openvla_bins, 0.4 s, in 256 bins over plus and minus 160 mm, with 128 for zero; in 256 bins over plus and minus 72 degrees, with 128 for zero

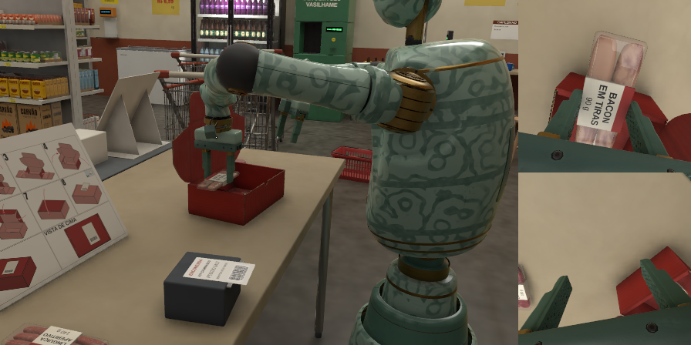R 89 -119 1580, -25 95 17, 46 27 -84, 82. L -102 10 1225, -2 96 28, -93 -12 35, 51. Base. Camera 502, 2 -96 -29

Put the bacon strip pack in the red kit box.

128 128 128 128 128 128 191 162 108 204 128 133 130 96 128 128 128
